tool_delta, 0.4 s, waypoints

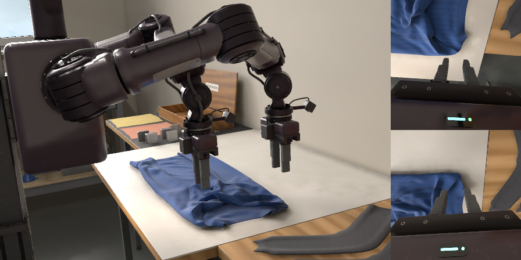R 192 365 1110, 0 100 0, 38 0 -93, 34. L -11 364 1030, 0 100 0, 38 0 -93, 28. Base. Camera 1307, -2 22 97, 100 8 0

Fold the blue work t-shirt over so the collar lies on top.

R503507599500500500504 L496507600500500500511 B500500500
